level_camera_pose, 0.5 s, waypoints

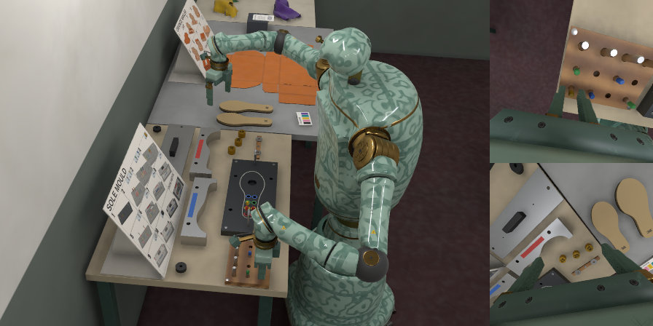R -60 1068 1802, 0 100 0, 53 0 85, 110. L 93 1217 1065, -1 100 0, 8 0 100, 23. Base. Camera 1262, 2 61 79, 100 -4 0
R485767701500600500553500585110 L523804516499600500508500600023 B500500500

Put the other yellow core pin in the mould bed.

L523804516499600500508500600000
